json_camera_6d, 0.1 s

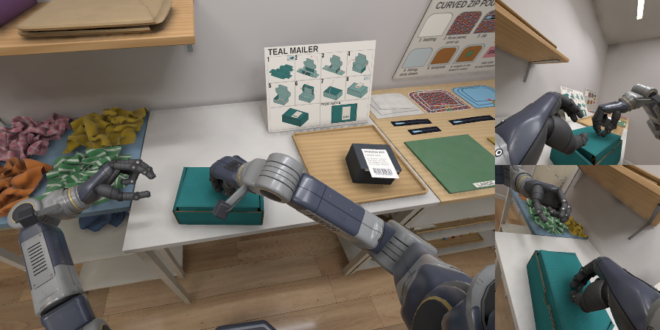R -64 64 592, -15 53 83, -67 -67 31, 3, tips 15 39 124, 23 57 126, 6 57 125, -10 40 66, -22 39 60. L -238 46 536, 95 21 23, -21 98 -4, 28, tips 15 -25 124, 23 -68 126, 6 -68 126, -10 -40 66, -21 -39 60. Base. Head -7 49. Camera 1412, 0 -66 -75
{"right": {"position": [-0.064, 0.064, 0.592], "rotation": [-0.726, 0.516, -0.455, -0.672, -0.672, 0.311], "gripper": 0.003, "thumb": [0.015, 0.039, 0.124], "index": [0.023, 0.057, 0.126], "middle": [0.006, 0.057, 0.125], "ring": [-0.010, 0.040, 0.066], "little": [-0.022, 0.039, 0.060]}, "left": {"position": [-0.238, 0.046, 0.536], "rotation": [0.238, 0.009, -0.971, -0.207, 0.977, -0.042], "gripper": 0.028, "thumb": [0.015, -0.025, 0.124], "index": [0.023, -0.068, 0.126], "middle": [0.006, -0.068, 0.126], "ring": [-0.010, -0.040, 0.066], "little": [-0.021, -0.039, 0.060]}, "base": [0.000, 0.000, 0.000], "head": [-0.120, 0.849]}

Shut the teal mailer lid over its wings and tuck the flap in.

{"right": {"position": [-0.061, 0.074, 0.599], "rotation": [-0.726, 0.516, -0.455, -0.673, -0.671, 0.312], "gripper": 0.006, "thumb": [0.015, 0.035, 0.125], "index": [0.024, 0.057, 0.125], "middle": [0.006, 0.058, 0.125], "ring": [-0.010, 0.040, 0.066], "little": [-0.021, 0.039, 0.059]}, "left": {"position": [-0.237, 0.045, 0.537], "rotation": [0.236, 0.009, -0.972, -0.208, 0.977, -0.041], "gripper": 0.028, "thumb": [0.015, -0.025, 0.124], "index": [0.023, -0.068, 0.126], "middle": [0.006, -0.068, 0.126], "ring": [-0.010, -0.040, 0.066], "little": [-0.021, -0.039, 0.060]}, "base": [0.000, 0.000, 0.000], "head": [-0.117, 0.848]}
